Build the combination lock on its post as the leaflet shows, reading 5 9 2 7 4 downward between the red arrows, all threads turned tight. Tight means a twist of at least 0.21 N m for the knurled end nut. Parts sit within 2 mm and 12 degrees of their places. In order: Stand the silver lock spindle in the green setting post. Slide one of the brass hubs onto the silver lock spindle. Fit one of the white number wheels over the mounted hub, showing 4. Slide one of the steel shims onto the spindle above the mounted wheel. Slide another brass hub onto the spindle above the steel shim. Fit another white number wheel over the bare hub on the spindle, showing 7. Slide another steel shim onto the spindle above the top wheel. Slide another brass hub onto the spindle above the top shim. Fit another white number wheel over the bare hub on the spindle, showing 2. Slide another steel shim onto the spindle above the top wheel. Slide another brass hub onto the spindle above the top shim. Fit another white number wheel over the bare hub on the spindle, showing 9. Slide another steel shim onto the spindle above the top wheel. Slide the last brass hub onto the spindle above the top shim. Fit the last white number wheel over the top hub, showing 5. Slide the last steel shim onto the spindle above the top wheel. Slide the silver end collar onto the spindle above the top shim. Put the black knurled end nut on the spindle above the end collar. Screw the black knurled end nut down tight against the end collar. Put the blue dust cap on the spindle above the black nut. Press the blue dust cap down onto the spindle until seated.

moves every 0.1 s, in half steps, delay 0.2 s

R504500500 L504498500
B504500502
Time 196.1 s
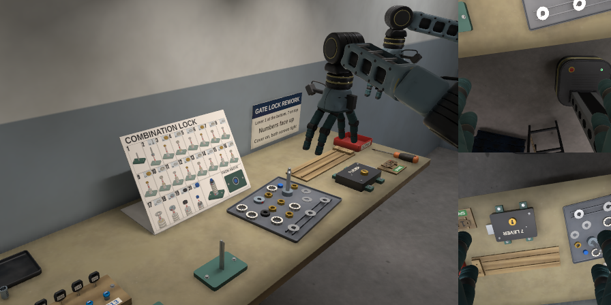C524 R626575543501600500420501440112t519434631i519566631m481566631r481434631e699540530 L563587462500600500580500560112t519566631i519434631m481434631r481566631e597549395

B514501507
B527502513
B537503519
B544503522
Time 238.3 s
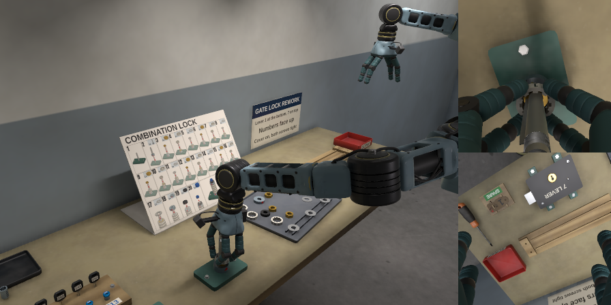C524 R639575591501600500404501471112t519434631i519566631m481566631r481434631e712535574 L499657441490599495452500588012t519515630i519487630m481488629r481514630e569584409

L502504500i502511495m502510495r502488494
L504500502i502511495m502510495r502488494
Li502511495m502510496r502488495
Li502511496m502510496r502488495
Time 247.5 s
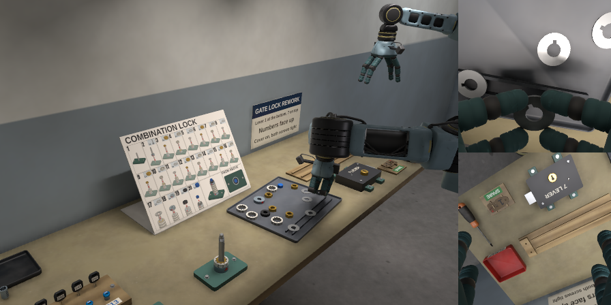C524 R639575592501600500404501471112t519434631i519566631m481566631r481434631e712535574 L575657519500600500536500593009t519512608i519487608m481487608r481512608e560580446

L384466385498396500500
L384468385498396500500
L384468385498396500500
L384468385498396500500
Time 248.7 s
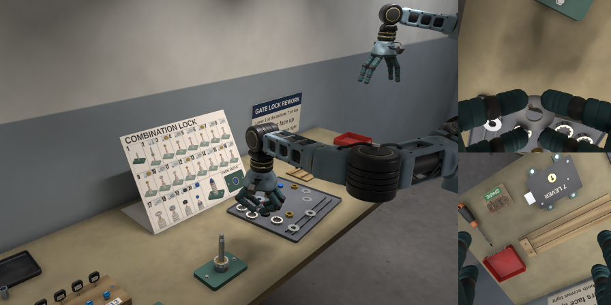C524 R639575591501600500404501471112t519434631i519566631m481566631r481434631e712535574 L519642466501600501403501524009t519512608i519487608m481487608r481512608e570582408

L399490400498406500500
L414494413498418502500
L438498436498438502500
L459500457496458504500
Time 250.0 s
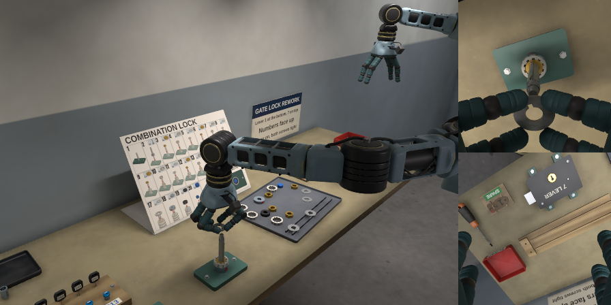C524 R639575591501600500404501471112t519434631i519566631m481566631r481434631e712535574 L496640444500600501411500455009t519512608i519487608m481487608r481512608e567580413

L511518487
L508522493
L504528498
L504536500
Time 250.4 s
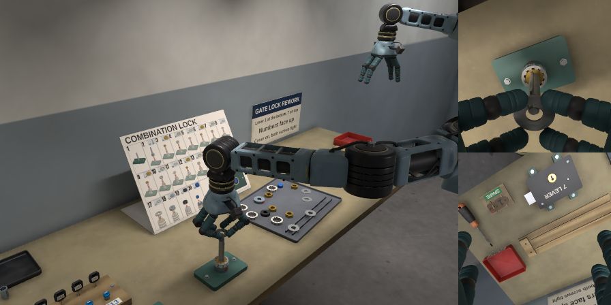C524 R639575591501600500404501471112t519434631i519566631m481566631r481434631e712535574 L498643441500600501409500459009t519512608i519487608m481487608r481512608e568581411

L502544500
L504554500
L502560500
L504556500
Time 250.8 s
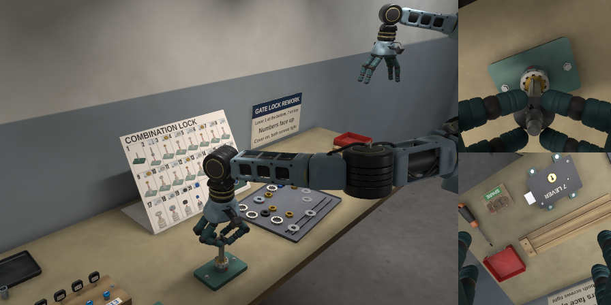C524 R639575591501600500404501471112t519434631i519566631m481566631r481434631e712535574 L498650441501600500409501459009t519512608i519487608m481487608r481512608e568583412

L504546500
L504528500
hold
hold
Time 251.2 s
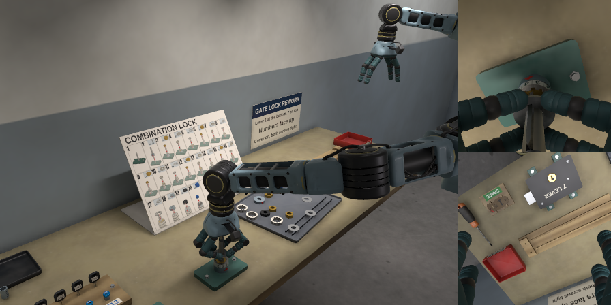C524 R639575591501600500404501471112t519434631i519566631m481566631r481434631e712535574 L498659441501600500409501459009t519512608i519487608m481487608r481512608e567584413

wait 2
Lt500498498i500504497m500504498r500497498
Lt500502500i500499499m500499500r500502500
Lt500507501i500494501m500494501r500507501
Lt500509501i500492501m500492501r500509501
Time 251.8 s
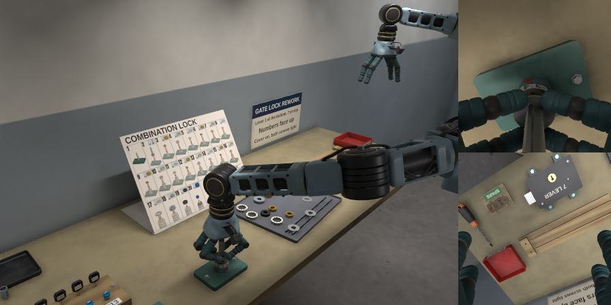C524 R639575591501600500404501471112t519434631i519566631m481566631r481434631e712535574 L498659441500600501409501459009t518512608i519487608m481487608r481512608e567584413

Li500492501m500493501
L502498500i500496501
hold
hold
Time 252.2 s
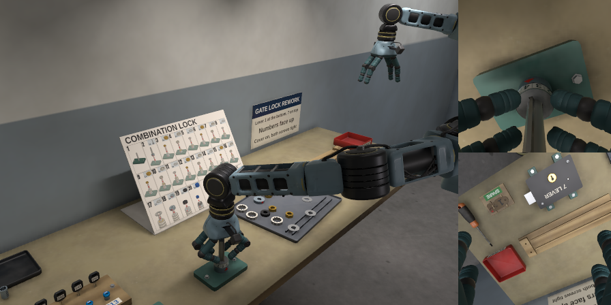C524 R639575591501600500404501471112t519434631i519566631m481566631r481434631e712535574 L498659441500600501409501459025t518521609i519480609m481480609r481520609e567584413

Lt500500501r500500501
Lt500505507i500495507m500495507r500505507
Lt500518518i500481518m500481518r500519518
Lt500532520i500465521m500465521r500535521
Lt500536514i500465515m500465516r500535516
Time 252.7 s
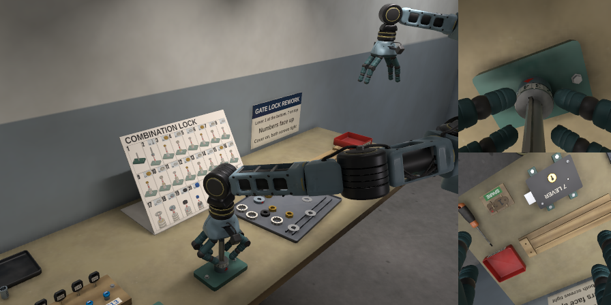C524 R639575591501600500404501471112t519434631i519566631m481566631r481434631e712535574 L498659441500600501409501459039t519528618i519473617m481473617r481527617e567584414

Lt500524505i500472505m500472506r500528506
Lt500513500
Lm500493499r500507499
Li500497500
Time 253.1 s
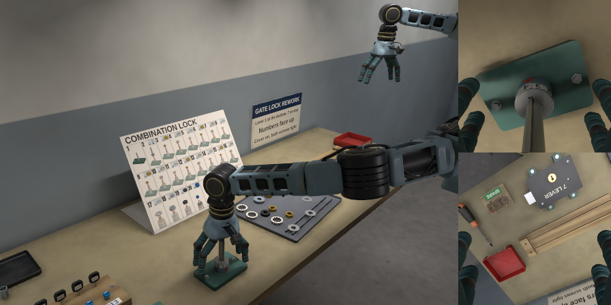C524 R639575591501600500404501471112t519434631i519566631m481566631r481434631e712535574 L498659441500600501409501459111t518564632i519437631m481437632r481564632e567584414

L502494500t500495500i500507500m500505500r500495500
L502474500t500488500i500513500m500512500r500488500
L502446500t500488500
L504408500t500489500i500511500m500511500r500490500
L506378504t500489500i500512500m500510500r500490500
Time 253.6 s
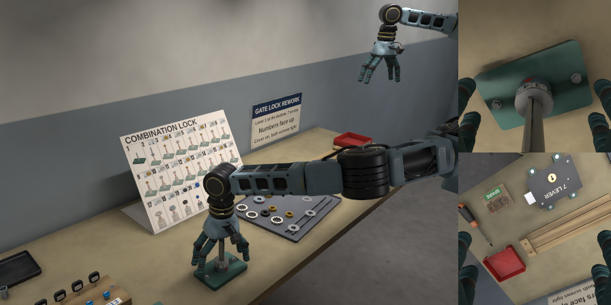C524 R639575591501600500404501471112t519434631i519566631m481566631r481434631e712535574 L498656441500600501409500459094t518555631i519445631m481444632r481556632e567584413

L517368515500504500500t500489500i500512500m500511500r500490500
L530378534500510500500t500489500i500511500m500510500r500490500
L554416567500520500500t500489500i500512500m500510500r500490500
L576458595498526500500t500489500i500512500m500511500r500490500
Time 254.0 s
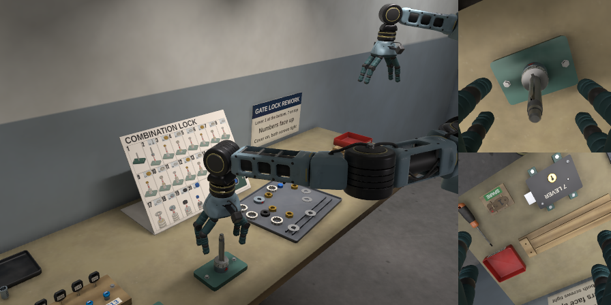C524 R639575591501600500404501471112t519434631i519566631m481566631r481434631e712535574 L499640442500600501408500460071t518544631i519456631m481454632r481547632e569581410

L592498614498530500500t500488500i500512500m500511500r500489500
L598524620498530498500t500495500i500506500m500511500r500489500
Re496500500 L600542622500528498500t500494500i500505500m500505500r500489500e491494517
L600550622502528498500i500504499m500506499r500494499
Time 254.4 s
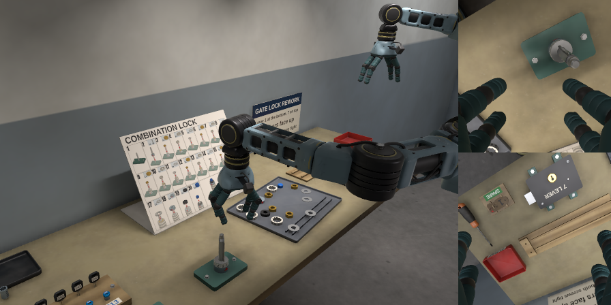C524 R639575591501600500404501471112t519434631i519566631m481566631r481434631e712535574 L509633457499600500404499473044t518530632i519469631m481466632r481535632e569581409

L600554622502528498500t500498499
L600556622502528498500t500494498i500509498m500510498r500493498
L600558622502528498500t500499500i500501500m500502500r500498500
L600558622502526498500
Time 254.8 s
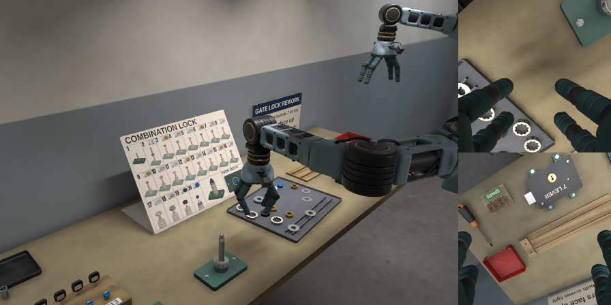C524 R639575591501600500404501471112t519434631i519566631m481566631r481434631e712535574 L524641476499600499401499488036t518526631i519474631m481473631r481527631e567580414

L600558620502526498500t500502501
L598556616502526498500e474500590
L587552603502522500500e478502592
L574546587502518500500e483504583
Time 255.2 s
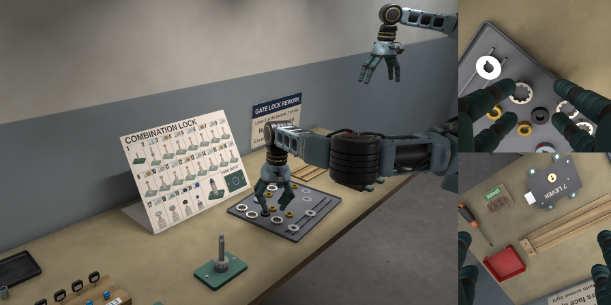C524 R639575591501600500404501471112t519434631i519566631m481566631r481434631e712535574 L541651497500600499400500504034t518525631i519475631m481475631r481525631e562580426

Re496506504 L556536562502512500500e490504565
L541526541
L524516523
L513508511500502500500
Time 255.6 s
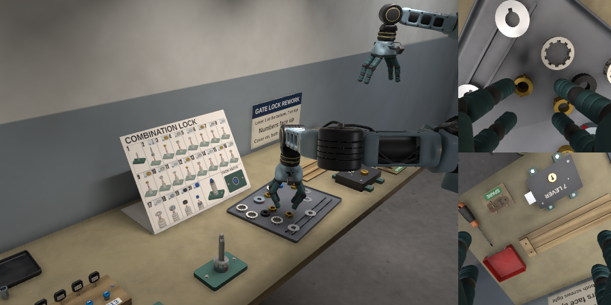C524 R639575591501600500404501470112t519434631i519566631m481566631r481434631e712535574 L550657509499600500401499512034t518525631i519475631m481475631r481525631e560580436

hold
hold
hold
L502498498
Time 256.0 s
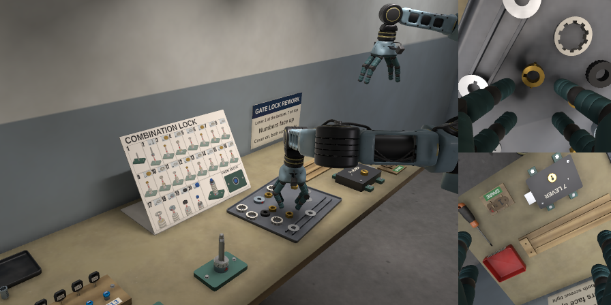C524 R639575591501600500404501471112t519434631i519566631m481566631r481434631e712535574 L552659511499600500401500513034t518525631i519475631m481475631r481525631e560580438

L502500498
L502514498
L504528498
L504536500
L502534498
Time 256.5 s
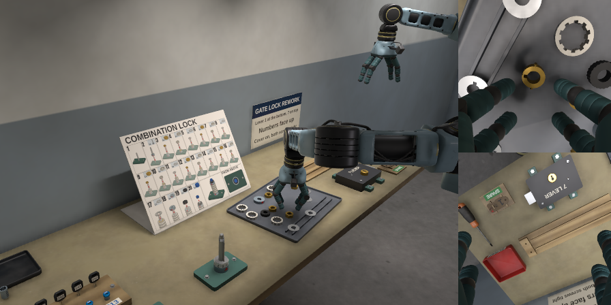C524 R639575591501600500404501471112t519434631i519566631m481566631r481434631e712535574 L552660511500600500401500513034t518525631i519475631m481475631r481525631e560581438

L502524500
hold
hold
hold
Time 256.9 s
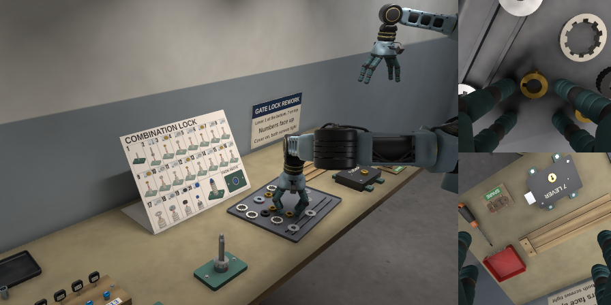C524 R639575591501600500404501471112t519434631i519566631m481566631r481434631e712535574 L552665511500600500401500513034t518525631i519475631m481475631r481525631e560583439

hold
Lt500495500i500504500m500504500r500495500
hold
Lt500494500i500504500r500495500
Lt500494499i500504500m500505500r500495500
L502502498t500494499i500504500m500505500r500495500
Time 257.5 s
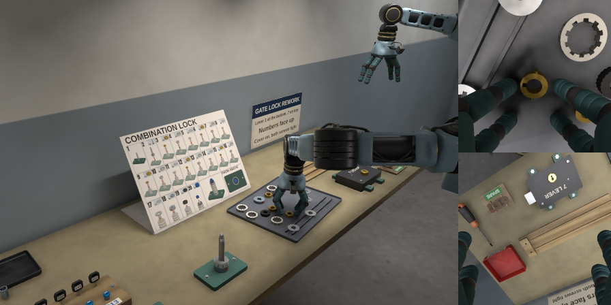C524 R639575591501600500404501471112t519434631i519566631m481566631r481434631e712535574 L552665511499600500401499513029t518523632i519477631m481475631r481522631e560583440

Lt500496500i500504501m500505500
L500502498500500500500t500499500i500502500m500503500
Lt500496499i500507498m500508498r500494498
Lt500492496i500513495m500513495r500489495
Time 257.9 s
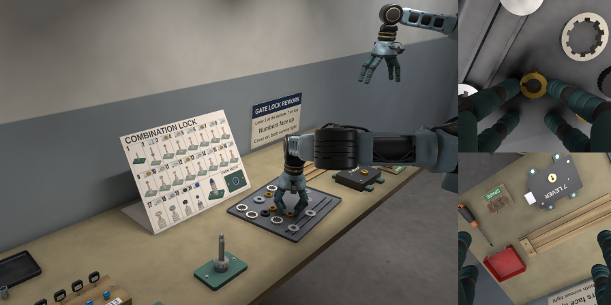C524 R639575591501600500404501471112t519434631i519566631m481566631r481434631e712535574 L552665511500600500401500513022t518518631i519480631m481477631r481517631e560583439

Lt500491496i500515494m500513495r500488495
Lt500490496i500516494m500511496r500490496
Lt500491497m500506498
Lt500491498
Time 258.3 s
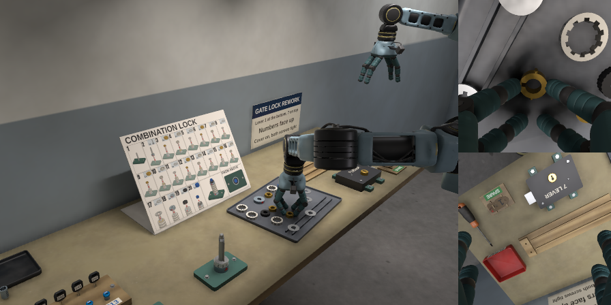C524 R639575591501600500404501471112t519434631i519566631m481566631r481434631e712535574 L552665511500600500401500513020t518517630i519481631m481489627r481507627e560583439

Lm500502500
hold
hold
L500478498t500492498i500514496m500501500r500499500
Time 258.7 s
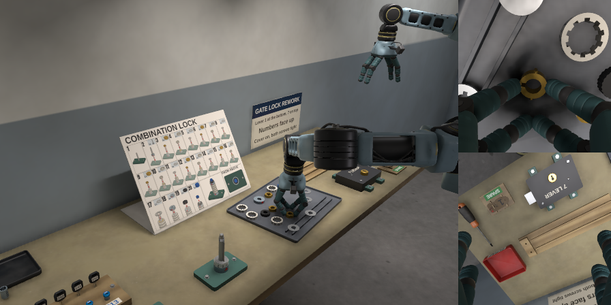C524 R639575591501600500404501471112t519434631i519566631m481566631r481434631e712535574 L552665511500600500401500513019t518516631i519481631m481491627r481505627e560583440

L495454492500502500500t500493498r500500501
L480430471500508500500i500512496m500499500r500501500
L460418444500514500500t500494498i500510497m500498501r500502501
L438422416500520500500t500495498i500508497m500496501r500504501
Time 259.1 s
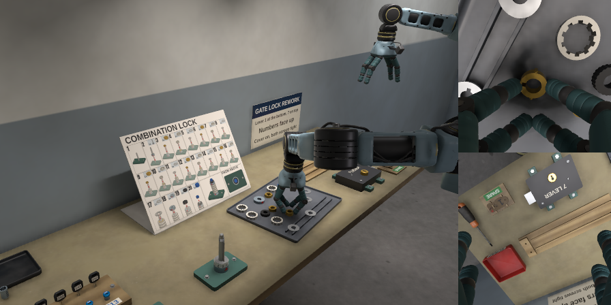C524 R639575592501600500404501471112t519434631i519566631m481566631r481434631e712535574 L551660509500600500401500514020t518517631i519481631m481491628r481506627e560581437

L421432395500524500500t500496499i500507498m500495502r500504502
L410442384500526500500m500496501
L406444378500526500500t500494498i500511497m500501500r500499500
L408446376498528500500m500503499
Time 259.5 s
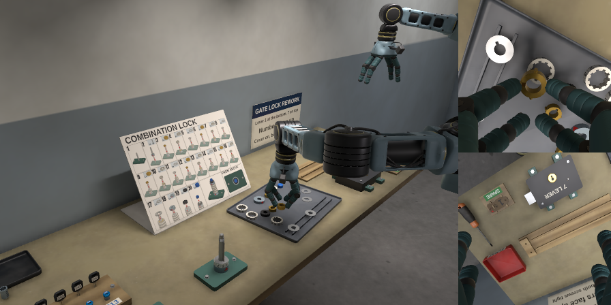C524 R639575591501600500404501471112t519434631i519566631m481566631r481434631e712535574 L539648495500600500403500526021t518517631i519480631m481486629r481509629e563580423

L408446376498528500500
L408446376498528500500m500501499
L406448376498528500500i500510497
L406454374498526502500t500495498i500509497m500499500r500501500
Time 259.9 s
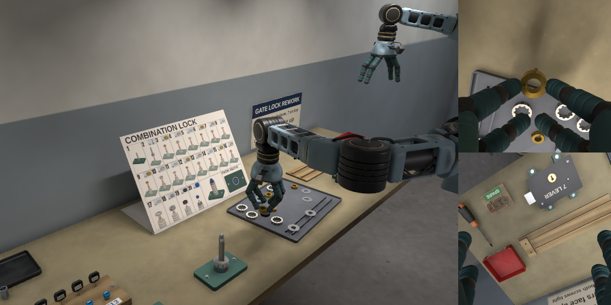C524 R639575591501600500404501471112t519434631i519566631m481566631r481434631e712535574 L522639473500600501409500542020t518517631i519481631m481489628r481508628e568580412

L408464376498526502500m500498501
L416480385498522502500i500510497m500499501
L428492402498518502500t500492497i500513495m500503499r500497498
L447498425t500491497i500515495m500505498r500495498
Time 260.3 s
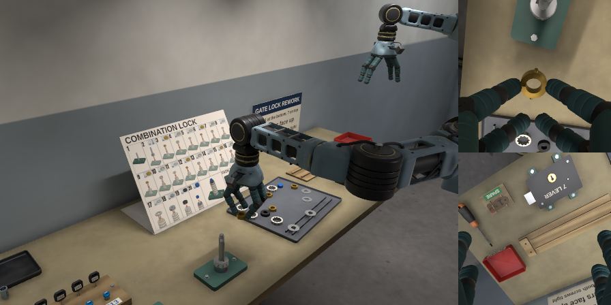C524 R639575591501600500404501471112t519434631i519566631m481566631r481434631e712535574 L509634456500600501415500553020t518517631i519481631m481488629r481509628e570581409

L463500448498508502500i500516494m500505498r500495498
L480500471t500491497
Li500515494
Li500514495m500501499
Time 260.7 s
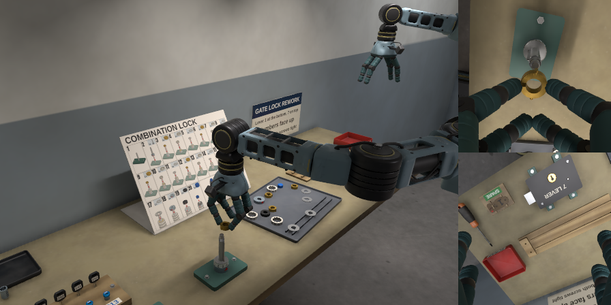C524 R639575591501600500404501471112t519434631i519566631m481566631r481434631e712535574 L502634447500600500418500557019t518517631i519481631m481491627r481505627e569581409

L502498498
Lt500492498r500499500
Lm500501500
L502498500
L500504496498498498500i500513495
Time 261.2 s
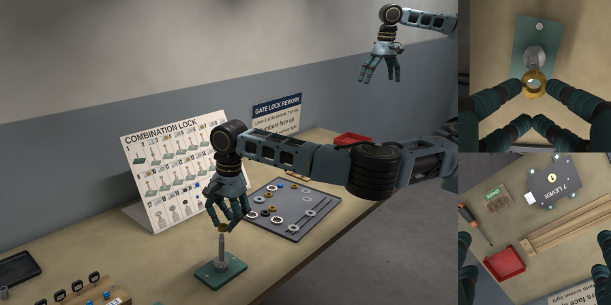C524 R639575591501600500404501471112t519434631i519566631m481566631r481434631e712535574 L501634446500600500418500557020t518517631i519481631m481491627r481505627e569581409

L498512494t500493497i500512496m500499500r500501500
L498516494t500494498i500510497m500498501r500502501
L500516498i500509497m500497501r500503501
L502518500t500493498i500511496m500499500r500501500
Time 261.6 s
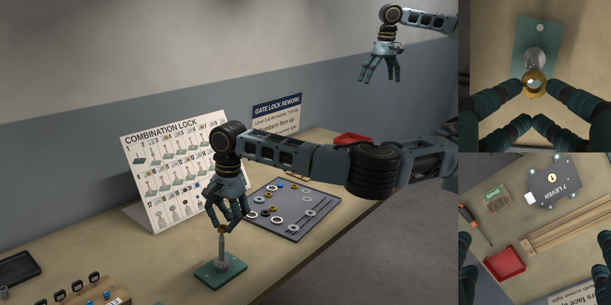C524 R639575591501600500404501471112t519434631i519566631m481566631r481434631e712535574 L501636445501600499418501557020t518517631i519481631m481490628r481506627e569581410

L502522500i500512496m500501500r500499500
L504528500t500492497i500513495m500503499r500498499
L502536500t500491497i500514495m500503499r500497499
L502548500500500500500
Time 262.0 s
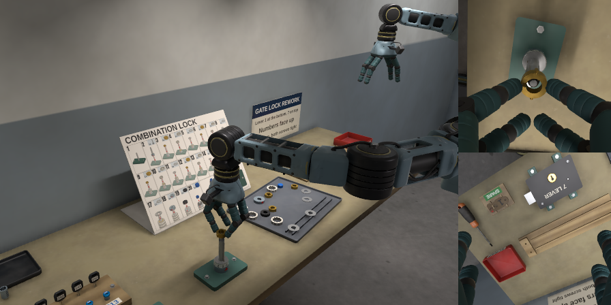C524 R639575591501600500404501471112t519434631i519566631m481566631r481434631e712535574 L500639445501600499418501557020t518517631i519481631m481489628r481506628e568582411

L502558500t500492498i500513496r500499500
L504562500m500501500
L504560500t500493498i500512496m500499500r500501500
L504550498t500494498i500511496r500502500
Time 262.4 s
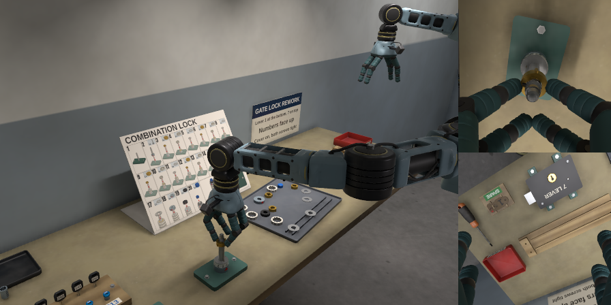C524 R639575591501600500404501471112t519434631i519566631m481566631r481434631e712535574 L500648445501600499418501557020t518517631i519481631m481491628r481505627e568583411

L502538498t500495498i500509497m500497501r500503501
L502522500i500508497m500497501r500503501
L504510500t500494498i500510497m500498501r500501501
Lt500492498i500513496m500502499r500498499
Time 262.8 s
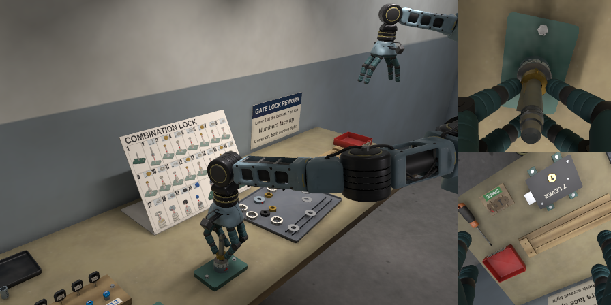C524 R639575591501600500404501471112t519434631i519566631m481566631r481434631e712535574 L500655445501600499418501557020t518517631i519481631m481488628r481508628e567584412

Lt500491497i500515495m500505498r500495498
Li500515494
hold
Lt500494498i500511497m500501500r500499500
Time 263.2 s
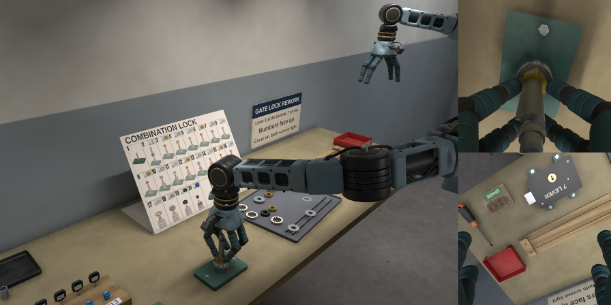C524 R639575591501600500404501471112t519434631i519566631m481566631r481434631e712535574 L500656445501600499418501557019t518517631i519481631m481491627r481505627e567584412

Lt500498499i500503499m500501500r500500499
Lt500501500i500499500m500499500r500501500
Lt500503500i500497500m500496500r500504500
L502494500t500505500i500495500m500494500r500506501
L502472500t500505500i500494500m500491502r500512502
L502442500t500503500i500498500m500491503r500512503
